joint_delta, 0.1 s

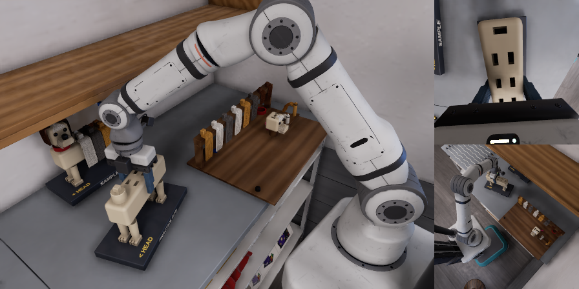R joints -33 32 93 0 55 95, 539 309 145, -1 0 -100, -89 -47 1, 58. Torso joints 484. Base. Camera -21 564 699, 58 -56 -60, -71 -71 -2

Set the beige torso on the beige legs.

R500505499500494500488
